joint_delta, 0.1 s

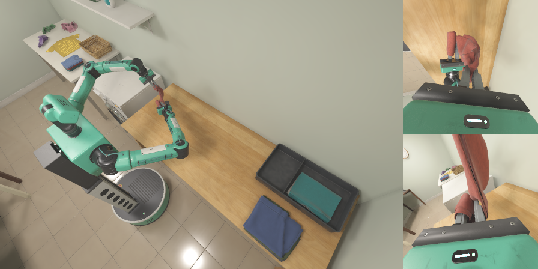R joints 77 33 -100 95 16 9 70, 640 55 239, 29 93 -20, 92 -33 -20, 16. L joints 103 30 -87 90 97 -77 135, 664 64 415, 23 -29 -93, 93 -23 30, 7. Torso joints 712. Base. Camera 143 -981 1415, 35 41 -84, 66 -75 -8

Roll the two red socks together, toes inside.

R497500500499540503543501 L497499498501495502495501 B500500500
